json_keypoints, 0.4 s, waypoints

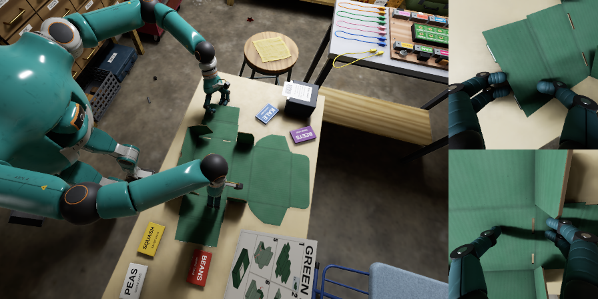R 666 -100 19, 1 -1 -100, 3 -100 1, 73, tips 0 -46 146, 12 45 147, -12 44 147. L 599 250 12, 27 -36 -89, -46 -86 21, 42, tips 0 29 129, 12 -32 132, -12 -28 131. Base. Camera 724 -275 769, -8 41 -91, 98 19 0
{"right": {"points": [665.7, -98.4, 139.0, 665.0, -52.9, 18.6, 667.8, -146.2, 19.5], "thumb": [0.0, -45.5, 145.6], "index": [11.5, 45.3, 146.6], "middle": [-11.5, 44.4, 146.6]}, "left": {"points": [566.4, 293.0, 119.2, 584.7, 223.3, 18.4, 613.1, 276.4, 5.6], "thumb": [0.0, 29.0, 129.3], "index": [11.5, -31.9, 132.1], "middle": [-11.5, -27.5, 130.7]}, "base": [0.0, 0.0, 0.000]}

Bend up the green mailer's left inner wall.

{"right": {"points": [666.0, -99.0, 122.9, 664.7, -59.8, 2.9, 667.4, -138.1, 2.9], "thumb": [0.0, -45.5, 145.7], "index": [11.5, 43.3, 146.6], "middle": [-11.5, 36.5, 146.9]}, "left": {"points": [554.6, 275.0, 114.2, 601.6, 217.3, 17.3, 612.5, 260.8, 7.6], "thumb": [0.0, 29.1, 129.5], "index": [11.5, -18.9, 128.1], "middle": [-11.5, -27.5, 130.1]}}
